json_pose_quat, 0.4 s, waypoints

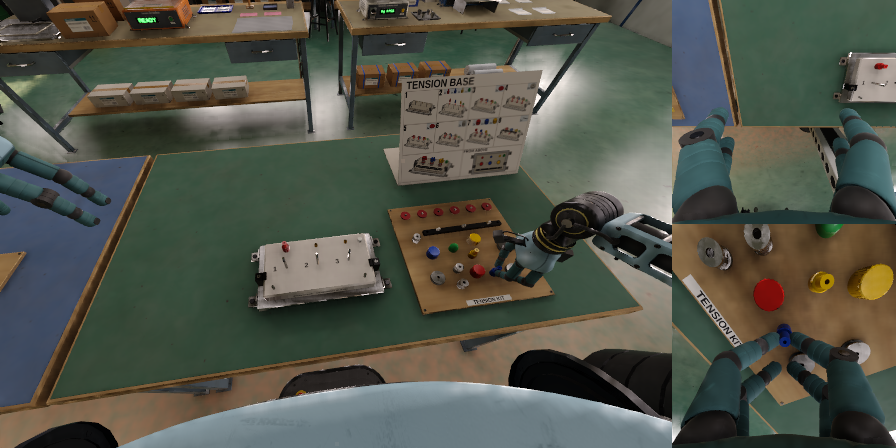R 314 -452 30, 0 1 -100, 89 -45 0, 7, tips 18 -11 131, 19 13 131, -19 11 130, -19 -11 130. L 378 361 311, 0 0 -100, 0 -100 0, 112, tips 19 66 131, 19 -66 131, -19 -66 131, -19 66 131. Base. Camera 124 -10 570, 58 -8 -81, -13 -99 0
{"right": {"position": [0.314, -0.452, 0.030], "rotation": [0.002, -0.851, -0.526, -0.002], "gripper": 0.007, "thumb": [0.018, -0.011, 0.131], "index": [0.019, 0.013, 0.131], "middle": [-0.019, 0.011, 0.130], "ring": [-0.019, -0.011, 0.130]}, "left": {"position": [0.378, 0.361, 0.311], "rotation": [0.000, -1.000, 0.000, 0.001], "gripper": 0.112, "thumb": [0.019, 0.066, 0.131], "index": [0.019, -0.066, 0.131], "middle": [-0.019, -0.066, 0.131], "ring": [-0.019, 0.066, 0.131]}, "base": [0.000, 0.000, 0.000]}

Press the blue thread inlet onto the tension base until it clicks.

{"right": {"position": [0.314, -0.452, 0.039], "gripper": 0.000, "thumb": [0.018, -0.003, 0.127], "index": [0.019, 0.000, 0.125], "middle": [-0.019, 0.001, 0.126], "ring": [-0.019, -0.001, 0.126]}}
